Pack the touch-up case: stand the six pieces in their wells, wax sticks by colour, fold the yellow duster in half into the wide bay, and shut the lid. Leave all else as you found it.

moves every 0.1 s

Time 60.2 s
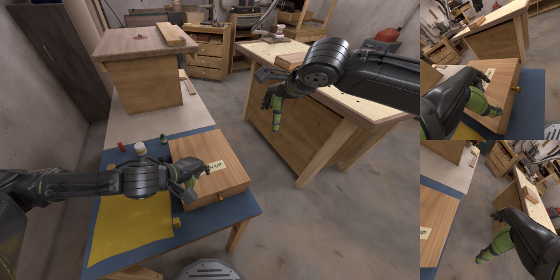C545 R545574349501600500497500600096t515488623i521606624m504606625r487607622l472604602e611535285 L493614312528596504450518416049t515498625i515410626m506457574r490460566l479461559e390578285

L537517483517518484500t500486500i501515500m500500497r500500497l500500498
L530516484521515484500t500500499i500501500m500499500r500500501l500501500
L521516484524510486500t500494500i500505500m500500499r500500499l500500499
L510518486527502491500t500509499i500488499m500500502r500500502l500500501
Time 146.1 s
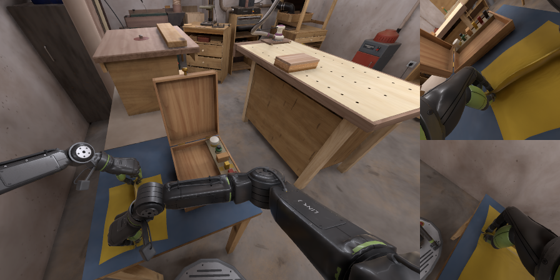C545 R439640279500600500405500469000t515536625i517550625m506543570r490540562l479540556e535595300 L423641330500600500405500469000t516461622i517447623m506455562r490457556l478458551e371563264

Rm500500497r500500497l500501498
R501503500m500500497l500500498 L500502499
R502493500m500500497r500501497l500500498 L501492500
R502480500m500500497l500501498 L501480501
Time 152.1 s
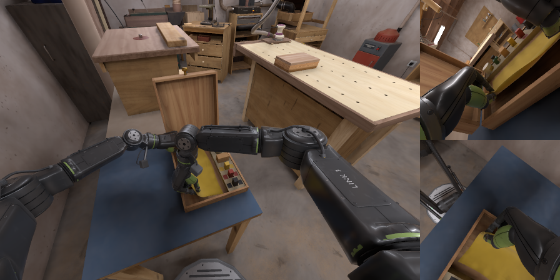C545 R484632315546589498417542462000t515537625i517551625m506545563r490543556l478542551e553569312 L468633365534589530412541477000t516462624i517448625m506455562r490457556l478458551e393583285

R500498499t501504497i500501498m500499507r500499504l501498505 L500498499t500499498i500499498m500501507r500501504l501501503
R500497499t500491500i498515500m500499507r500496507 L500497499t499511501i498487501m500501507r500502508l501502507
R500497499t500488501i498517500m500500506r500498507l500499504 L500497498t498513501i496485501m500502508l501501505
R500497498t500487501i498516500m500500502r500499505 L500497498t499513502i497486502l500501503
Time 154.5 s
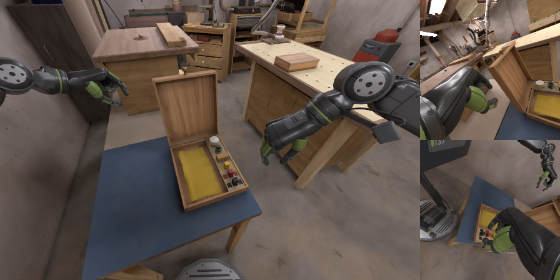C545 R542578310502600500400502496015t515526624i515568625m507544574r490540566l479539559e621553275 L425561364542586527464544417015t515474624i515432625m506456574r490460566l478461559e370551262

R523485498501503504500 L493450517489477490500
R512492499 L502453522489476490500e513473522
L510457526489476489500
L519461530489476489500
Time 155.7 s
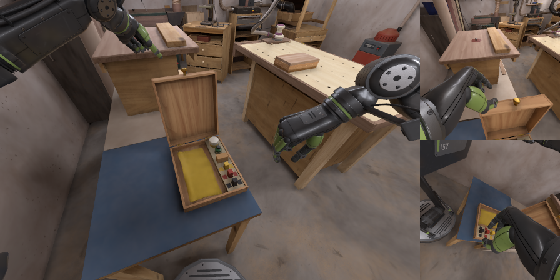C545 R546576309500600501400500498015t515526624i515568625m507544574r490540566l479539559e624552268 L455541394549581532548505413015t515474624i515432625m506456574r490460566l478461559e402527295

L526526505
L522524503
L516520501e508504506
L509510500
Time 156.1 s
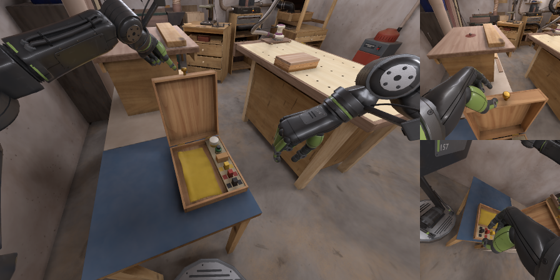C545 R546576309500600501400500498015t515526624i515568625m507544574r490540566l479539559e624552268 L464551396549581532548505412015t515474624i515432625m506456574r490460566l478461559e406530298

L502502498
hold
hold
hold
hold
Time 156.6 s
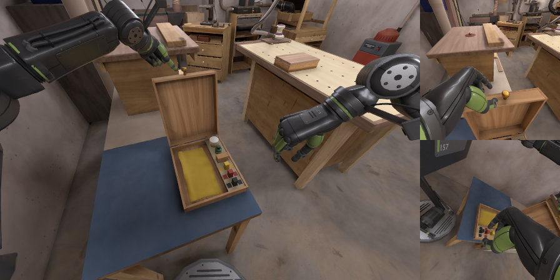C545 R546576309500600501400500498015t515526624i515568625m507544574r490540566l479539559e624552268 L464551396549581532548506412015t515474624i515432625m506456574r490460566l478461559e406530298

R499499499 L499499499
R498499499 L498499499
hold
hold
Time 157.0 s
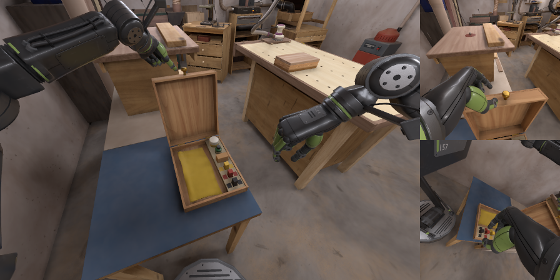C545 R546576309500600501400500498015t515526624i515568625m507544574r490540566l479539559e624552268 L463551396549581532548505412015t515474624i515432625m506456574r490460566l478461559e406530298

hold
R499499499 Lt500501501i500499501m500500501
Lt500509502i500489502m499499511r500500503l501500501
Lt500522502i502477502m498491532r499499525l501503515
Lt500531499i504469499m497463547r497473551l499491538
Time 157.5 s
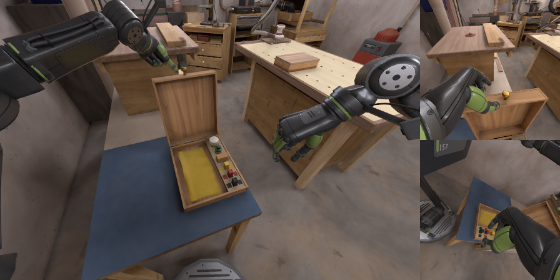C545 R545576309500600501400500498015t515526624i515568625m507544574r490540566l479539559e624552269 L463551396549581532548505412039t515488626i516415628m505453597r490461582l479464568e406530298

Lt500529497i504474497m498441538r495445551l494460547
Li504485497m500448518r498437528l492438529
Lm501471502l494449506
Lm500490499l499474494
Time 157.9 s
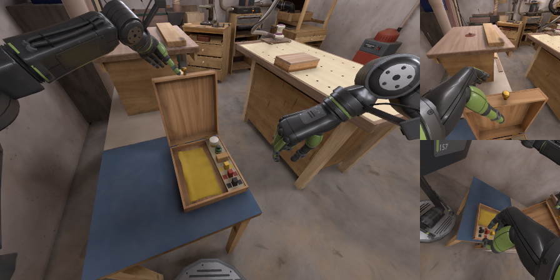C545 R545576309500600501400500498015t515526624i515568625m507544574r490540566l479539559e624552269 L463551396549581532548506412096t515512623i520396625m504396625r487397622l472404607e406530298

Lr501494499l500490495
L501503499t500489501i500512501m500512500r500511500l500505502
L506510499m500512500
L510517499501501500500t500486501i500511500m500512500r500511500l500505502
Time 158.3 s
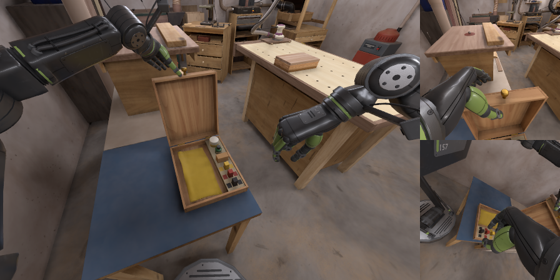C545 R546576309500600501400500498015t515526624i515568625m507544574r490540566l479539559e624552269 L465554396549581532548506412080t515502624i520407626m504405625r487406622l473409609e406531299

L512520500i501504499m501500500
L511519500t500489501i500503500m500504500r500505500l499500500
L511516500t500496500i500503500m500505500r500504500
L511515500i500503500m500505500r500504500
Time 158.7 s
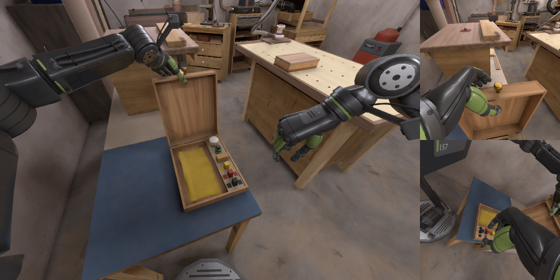C545 R545576309500600501400500498015t515526624i515568625m507544574r490540566l479539559e624552268 L470562397549581533547506412066t515492625i521412626m504410625r487411622l473411609e408534301

L511514499t500499500m500501500l500498500
L509510495500501499500t501485499i500508500m500503500l500499500
L508502488t501484499i500508500m500504500
L507496480501502500500t500504500i500499500m500502500e493494495
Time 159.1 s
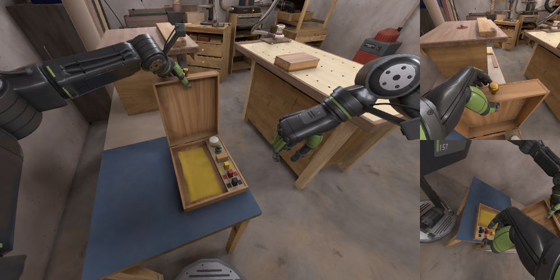C545 R545576309500600501400500498015t515526624i515568625m507544574r490540566l479539559e624552268 L475565394550581532546506411051t515482624i521419625m504414625r487412622l473409609e408536301

L509493475502504500500t499512500l499502500
L511492470503506500500t500513500l499502501
L513493466504508500500t500505500
L515495462504510500500t501500500
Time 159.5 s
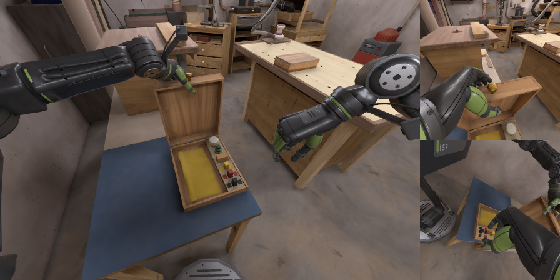C545 R546576309500600501400500498015t515526624i515568625m507544574r490540566l479539559e624552269 L480563381553579530537511408067t515495625i521414625m504413625r487412622l472411609e403534298

L517498459504511500500t500498500e485499490
L517500457505511500500e486499490
L518503456505511501500e488502492
L518506456504512501500e490504494
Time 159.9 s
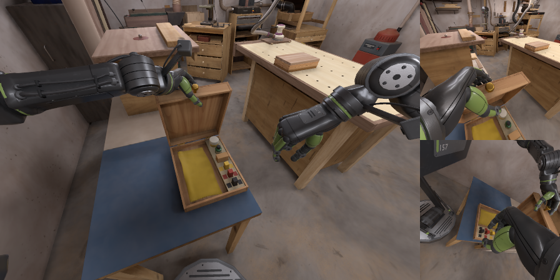C545 R546576309500600501400500498015t515526624i515568625m507544574r490540566l479539559e624552269 L488564363556578527521518404065t515493625i521414625m504413625r487412622l472411609e397534294

L518508458504513502500l501499500e493505496
L517513460504513503500e496506498
L517519462504512504500e496508500
L516523464504512504500e499510502
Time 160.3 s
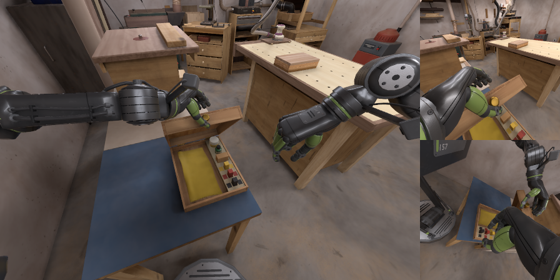C545 R545576310500600501400500498015t515526624i515568625m507544574r490540566l479539559e624552269 L495570348557579522504524403066t515494625i521414625m504413625r487412622l473412609e394537293

L515526467504513505500
L514530468505511506500
L513531469509508506500t500498500
L513533469512507506500
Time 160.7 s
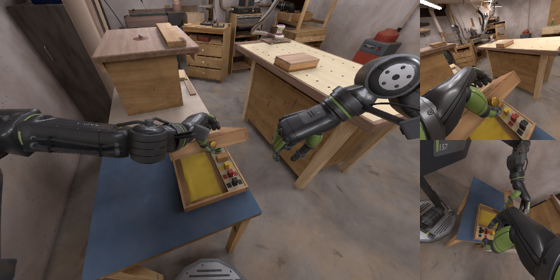C545 R546576310500600501400500498015t515526624i515568625m507544574r490540566l479539559e624552269 L502584332553582523485535408066t515494624i521414625m504413625r487412622l473412609e396544296

L512535470514506506500e514531513
L511537472514506506500t501498500e516533511
Re500499499 L510538474514506506500t501497500e517536509
L508539477514505506500e517537507
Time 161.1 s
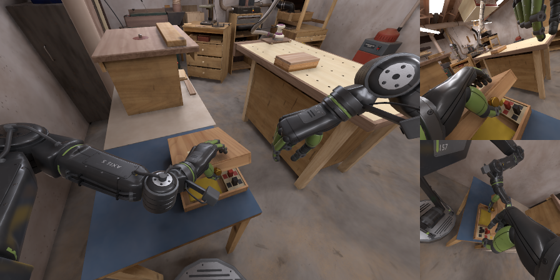C545 R545576310500600501400500498015t515526624i515568625m507544574r490540566l479539559e624552269 L506601321547581535474551418065t515494624i521414625m504413625r487412622l473412609e402559300

L507535481514505506500e517533504
L506538484512504506500e515533502
L505534487511504506500e514528500
L504531490510504505500e512523499
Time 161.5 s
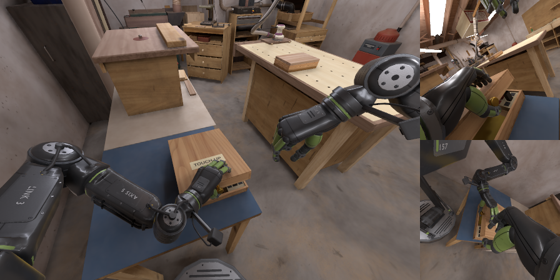C545 R545576310500600501400500498015t515526624i515568625m507544574r490540566l479539559e624552269 L509617316543578546464562430065t515494624i521414625m504413625r487412622l473412609e409573301

L503527492508503505500e511519499
L502523494507502504500e509516499
L501519496506502504500e508512499
L501515497505502503500t501497500e506509499
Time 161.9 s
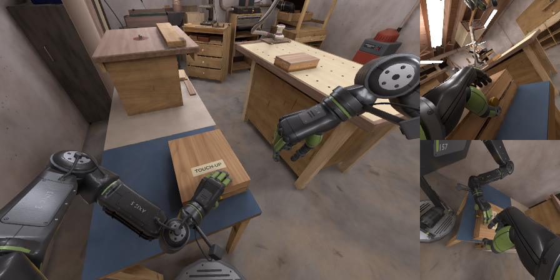C545 R545576310500600501400500498015t515526624i515568625m507544574r490540566l479539559e624552269 L510627314540575553457566438065t515494624i521414625m504413625r487412622l473412609e413580301

L500511497503501502500
L500506498502500501500
hold
Lt500501500
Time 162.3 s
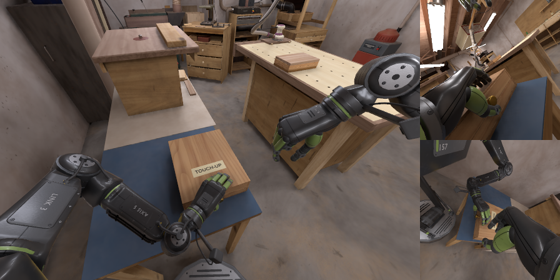C545 R545576310500600501400500498015t515526624i515568625m507544574r490540566l479539559e624552269 L510629314539573555457568441065t515492624i521412625m504412625r487412622l473412609e414582300

Lm500502500
Lt500502500
Rt500487500i500512500 L495501495t500505500i500498500m500498500r500497500l499496499
Rt500480500i500519500 L489498487i501497500e486508490
L486489484499503501500m500498500e477501489
L487475488499509500500i500499500e473480494
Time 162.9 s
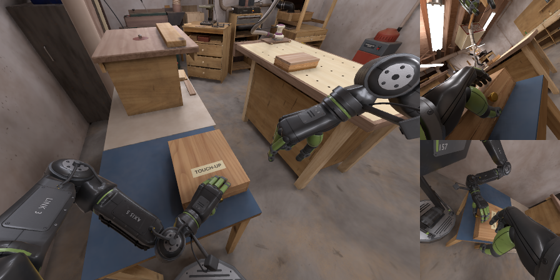C545 R545576310500600501400500498039t515509624i515584625m507544574r490540566l479539559e623552269 L507627309540574554455567441072t515496624i521410625m504410625r487410622l472408608e409584297

R499499498500500500500 L489463499500513500500l500499500e469458499
R499499499 L491457512500516500500e468442498
L491457524499516500500e463445488
L488460533499514500500i500501500e463456479
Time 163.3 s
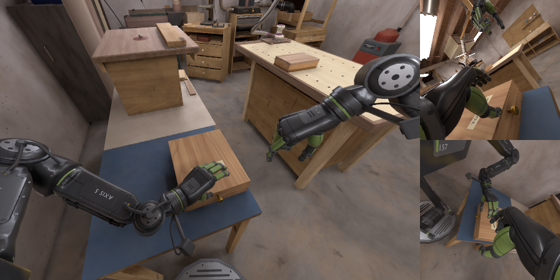C545 R545576310500600500400500498044t515506624i515587625m507544574r490540566l479539559e624552269 L503610314550575544443567452072t515497624i521409625m504409625r487410622l473409608e395563295

L486463537500512499500
L486466538500511499500
L488472533499510500500
L490478526499507500500
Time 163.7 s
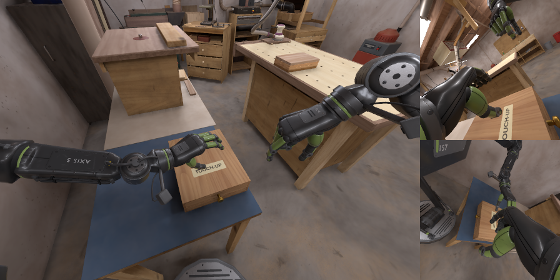C545 R545575310500600500400500498044t515506624i515587625m507544574r490540566l479539559e624551269 L498596329557575535436567461072t515497624i521410625m504409625r487410622l473409608e386552287

L494486516500504500500
hold
hold
L500499498
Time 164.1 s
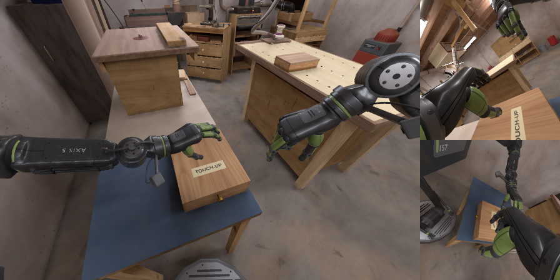C545 R545575310500600500400500498044t515506624i515587625m507544574r490540566l479539559e624551269 L497593333558575532435567463072t515497624i521410625m504409625r487410622l473409608e384551286

L499499499
hold
hold
hold
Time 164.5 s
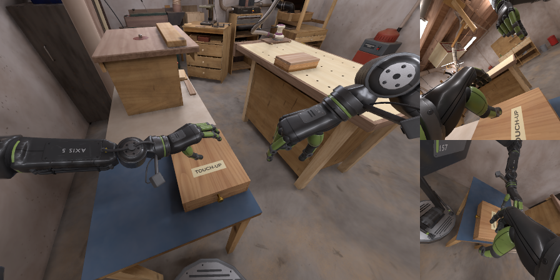C545 R545575310500600500400500498044t515506624i515587625m507544574r490540566l479539559e624551269 L497593334558575533435567463072t515497624i521410625m504409625r487410622l473409608e384551286

hold
hold
hold
hold
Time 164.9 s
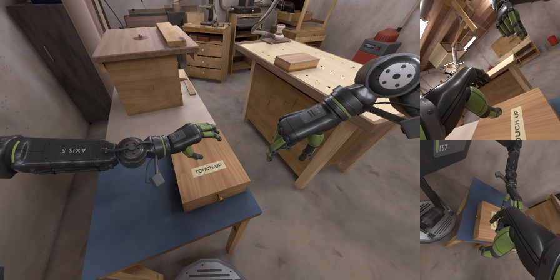C545 R545575310500600500400500498044t515506624i515587625m507544574r490540566l479539559e624551269 L497593334558575533435567463072t515497624i521410625m504409625r487410622l473409608e384551286

done
